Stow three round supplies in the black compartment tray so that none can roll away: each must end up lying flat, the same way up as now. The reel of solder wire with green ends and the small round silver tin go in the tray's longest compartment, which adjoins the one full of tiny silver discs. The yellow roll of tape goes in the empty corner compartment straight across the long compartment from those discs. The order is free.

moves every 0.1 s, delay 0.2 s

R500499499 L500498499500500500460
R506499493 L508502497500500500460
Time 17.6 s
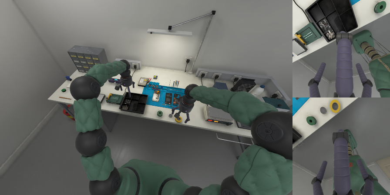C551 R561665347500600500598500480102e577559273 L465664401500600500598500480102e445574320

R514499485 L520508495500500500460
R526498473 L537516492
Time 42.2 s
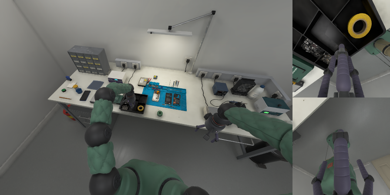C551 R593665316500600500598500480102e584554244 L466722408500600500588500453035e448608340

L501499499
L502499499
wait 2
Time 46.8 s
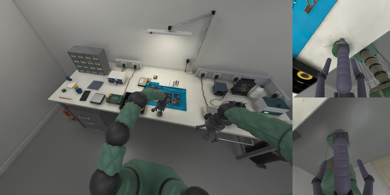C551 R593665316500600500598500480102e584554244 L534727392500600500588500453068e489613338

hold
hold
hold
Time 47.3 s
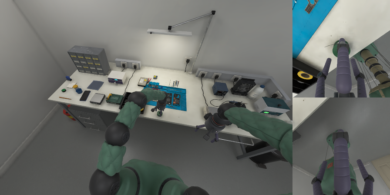C551 R593665316500600500598500480102e584554244 L534727392500600500588500453068e489613338

L500511499
L500514499
L499512500
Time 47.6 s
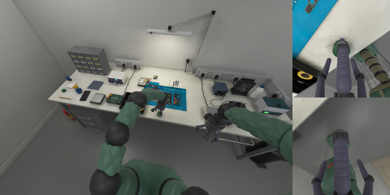C551 R593665316500600500598500480102e584554244 L534727392500600500588500453068e489614338

L499507500
hold
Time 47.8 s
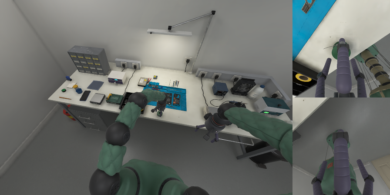C551 R593665316500600500598500480102e584554244 L534730392500600500588500453068e489616339

hold
hold
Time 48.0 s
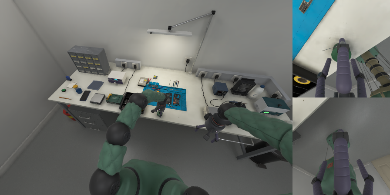C551 R593665316500600500598500480102e584554244 L534732392500600500588500453068e489617339

L499499499500500500476
hold
hold
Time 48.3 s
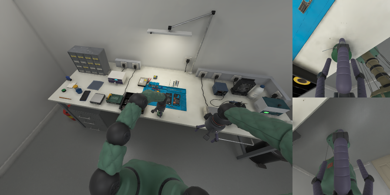C551 R593665316500600500598500480102e584554244 L534732392500600500588500453068e490617339

L499498499
hold
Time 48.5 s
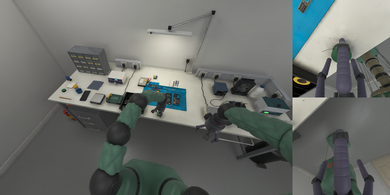C551 R593665316500600500598500480102e584554244 L534732392500600500588500453067e490618339

hold
L499496499
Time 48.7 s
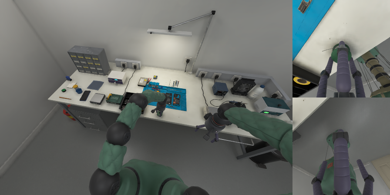C551 R593665316500600500598500480102e584554244 L534732392500600500588500453051e490618339

L499485499
L498472500
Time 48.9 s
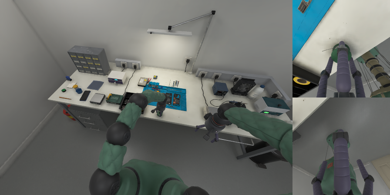C551 R593665316500600500598500480102e584554244 L534732392500600500588500453051e490618339

L494460502500498500500
L487455504500497500500
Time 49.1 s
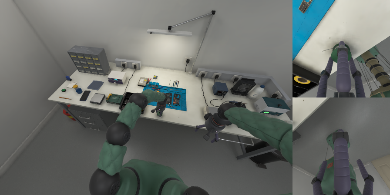C551 R593665316500600500598500480102e584554244 L534732392500600500588500453051e489617339

L474460511500495500500
L460469517500494500500
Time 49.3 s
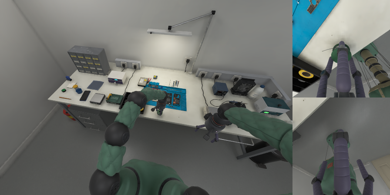C551 R593665316500600500598500480102e584554244 L533724393500600500589500454051e488612338

L448482523499493499500
L442491525500493500500
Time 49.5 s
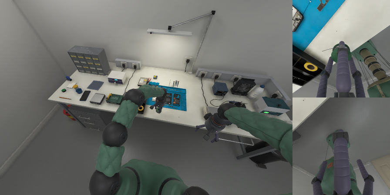C551 R592665316500600500598500480102e584554244 L529717395500600501590501456051e485607337

L439496526500493500500
L439498527500493500500
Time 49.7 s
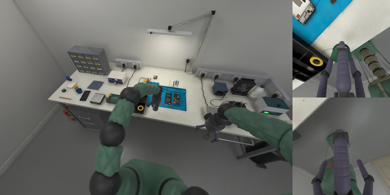C551 R593665316500600500598500480102e584554244 L521714399500600500592500460051e480605338

L439498527500493500500
L439499527500493500500
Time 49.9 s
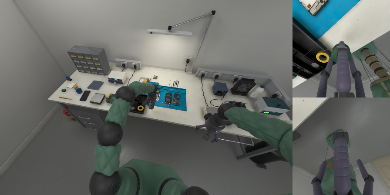C551 R593665316500600500598500480102e584554244 L511714403500600500593500464051e475605339

L439498527500493501500
L440499527500493501500
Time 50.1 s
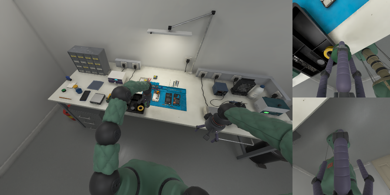C551 R593665316500600500598500480102e584554244 L500714408501600500595499467051e469606340

L441501526501493500500
L444505524501493500500
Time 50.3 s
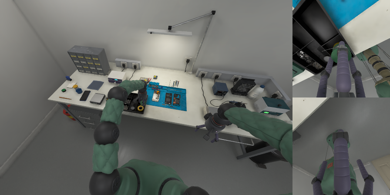C551 R593665316500600500598500480102e584554244 L490714412500600499596500471051e464608342

L455510519501495500500
L469513513500496500500
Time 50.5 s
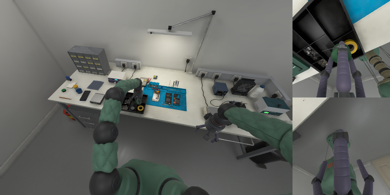C551 R593665316500600500598500480102e584554244 L480715417500600500597499475051e459611343

L484511506
hold
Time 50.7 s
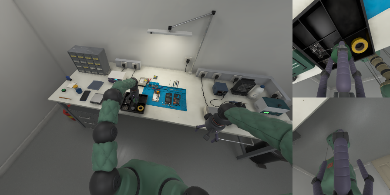C551 R593665316500600500598500480102e585554244 L473717420501600500598499478051e456614344

hold
hold
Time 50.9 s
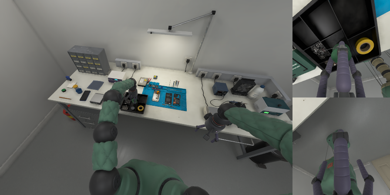C551 R593665316500600500598500480102e585554244 L470719421501600499598499480051e454618345

hold
L500498499
L501498499
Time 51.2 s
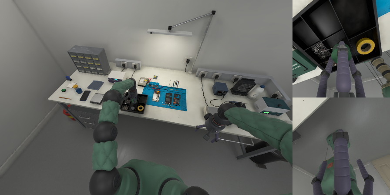C551 R593665316500600500598500480102e584554244 L470719422500600500598499480051e454618345

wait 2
L501508498
L501517498
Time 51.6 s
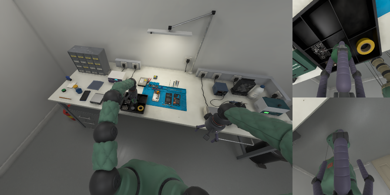C551 R593665316500600500598500480102e584554244 L470719422500600500598499480051e454618345

L500526498
L500526499501499501500
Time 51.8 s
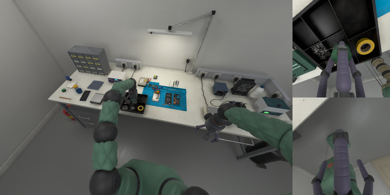C551 R593665316500600500598500480102e584554244 L470720422500600500598499480051e454619345

L499521499
L500515499501500500510
